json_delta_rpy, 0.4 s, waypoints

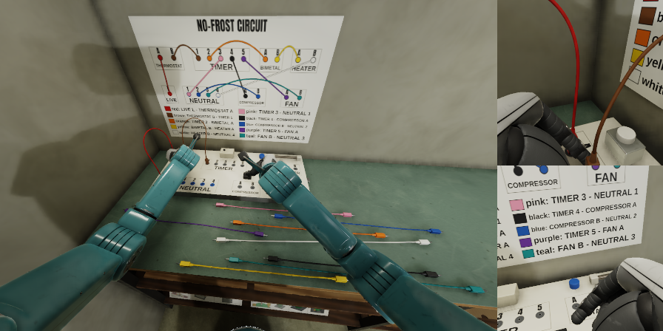R 554 36 143, 38 60 -71, 85 -53 0, 14, tips 15 27 124, 15 67 125, 7 44 74. L 689 338 65, 70 -5 -71, -9 -100 -1, 1, tips 14 -36 125, 16 -58 127, 7 -45 64. Base. Camera 147 8 524, 74 7 -66, 10 -100 0

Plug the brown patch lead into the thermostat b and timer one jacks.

{"right": {"position": {"x": -0.1, "y": 0.1, "z": 0.1}, "thumb": {"thumb_x": -0.1, "thumb_y": 0.1, "thumb_z": 0.0}, "index": {"index_x": -0.2, "index_y": 0.6, "index_z": 0.1}, "middle": {"middle_x": -0.1, "middle_y": 0.1, "middle_z": -0.3}}, "left": {"position": {"x": -0.1, "y": -0.1, "z": -6.5}, "rotation": {"roll": -0.7, "pitch": -0.1, "yaw": 0.0}, "thumb": {"thumb_x": 1.1, "thumb_y": -8.9, "thumb_z": -2.4}, "index": {"index_x": 0.6, "index_y": 9.1, "index_z": -2.7}, "middle": {"middle_x": -0.2, "middle_y": 0.0, "middle_z": -0.1}}}
